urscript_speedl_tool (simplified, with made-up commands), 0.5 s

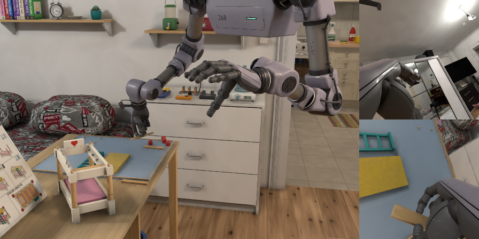R -162 557 1610, 31 90 -31, -31 41 86, 7, tips 15 31 108, 22 61 109, 5 44 64, -12 42 57, -28 39 52. L 50 202 884, -77 54 -33, 41 83 39, 96, tips 15 12 123, 26 -105 124, 5 -106 125, -16 -106 122, -40 -102 103. Base. Camera 679, 0 28 96, 100 0 0

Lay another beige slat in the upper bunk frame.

right: speedl(in_tool([0.045, -0.102, -0.039, 0.26, -0.26, -0.62]), a=5)
right: rq_move(255)
right: set_thumb([0.000, 0.000, 0.000])
right: set_index([0.000, 0.000, 0.000])
right: set_middle([0.000, 0.000, 0.000])
right: set_ring([0.000, 0.000, 0.000])
right: set_little([0.000, 0.000, 0.000])
left: speedl(in_tool([0.000, 0.000, 0.000, 0.00, 0.00, 0.00]), a=5)
left: rq_move(0)
left: set_thumb([0.000, 0.000, 0.000])
left: set_index([0.000, 0.000, 0.000])
left: set_middle([0.000, 0.000, 0.000])
left: set_ring([0.000, 0.000, 0.000])
left: set_little([0.000, 0.000, 0.000])
set_base([0.000, 0.000, 0.000])
